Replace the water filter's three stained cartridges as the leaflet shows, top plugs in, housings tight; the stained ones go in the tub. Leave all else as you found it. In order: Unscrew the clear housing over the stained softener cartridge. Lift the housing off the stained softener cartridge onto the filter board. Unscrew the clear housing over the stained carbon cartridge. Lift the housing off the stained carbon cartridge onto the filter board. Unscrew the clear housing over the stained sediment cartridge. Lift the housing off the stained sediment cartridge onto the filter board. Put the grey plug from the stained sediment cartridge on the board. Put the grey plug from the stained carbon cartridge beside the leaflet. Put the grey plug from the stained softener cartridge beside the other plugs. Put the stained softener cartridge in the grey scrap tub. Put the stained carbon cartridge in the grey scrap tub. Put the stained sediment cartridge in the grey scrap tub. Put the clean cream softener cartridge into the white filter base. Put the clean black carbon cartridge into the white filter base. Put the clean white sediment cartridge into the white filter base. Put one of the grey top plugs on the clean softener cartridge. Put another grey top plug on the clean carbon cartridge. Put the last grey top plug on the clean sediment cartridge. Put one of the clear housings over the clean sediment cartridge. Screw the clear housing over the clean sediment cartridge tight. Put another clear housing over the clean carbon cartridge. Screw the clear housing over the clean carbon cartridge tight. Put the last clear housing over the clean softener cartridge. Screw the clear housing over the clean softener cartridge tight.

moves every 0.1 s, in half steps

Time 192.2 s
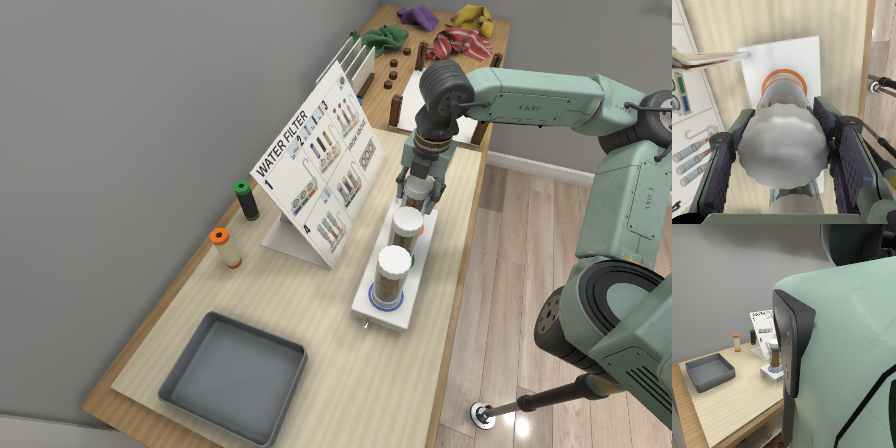C554 R541632365500600500592500460057e629592366

R500498500500378500500e490532517
R500498500500378500500e498502501
R500498500500380500500e502498499
R500498500500380500500e498502501
R502498499500378500500e500496497
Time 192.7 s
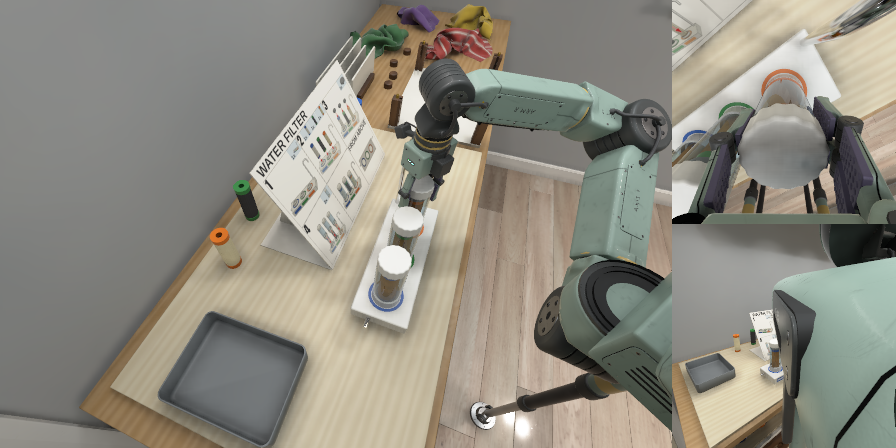C554 R540632365500600500577500564057e627596368

R502498499500378500500e500494497
R502498499500380500500e498502501
R502498499500378500500e500500500
R502498499500378500500e502496499
R502498499500378500500e498500501
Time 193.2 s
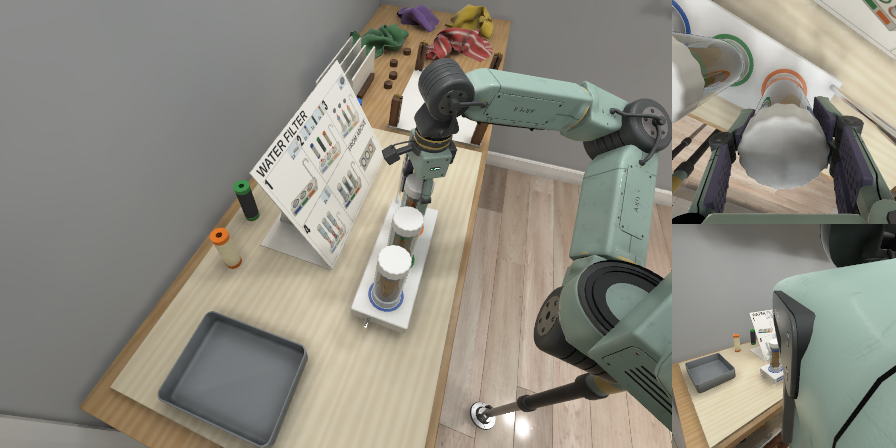C554 R540632365500600499476501597057e627596368

R502498499500378500500e500500500
R500498500501380502500e500496497
R500498500501380502500e502500499
R500498500501380502500e501504502
R500498500501376502500e503498498
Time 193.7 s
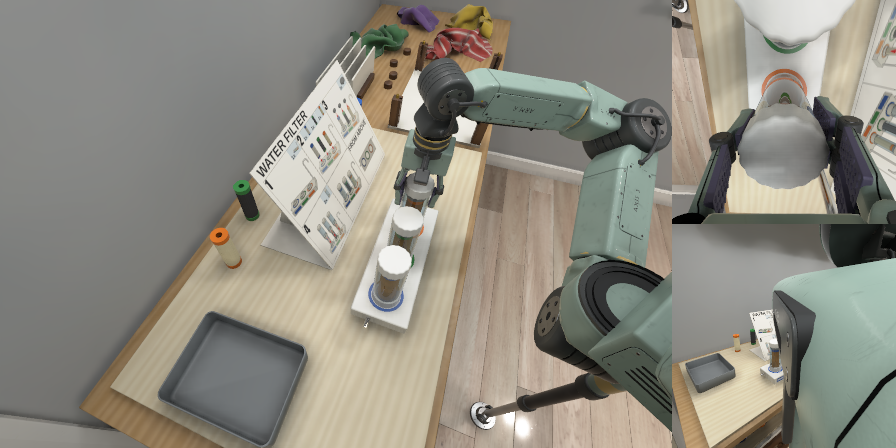C554 R540632365501600500402501522057e627596368

R500498500501376502500e503498498
R500498500501378502500e501504502
R500498500500380500500e503500500
R500498500500386500500e502498499
R500498500500428500500
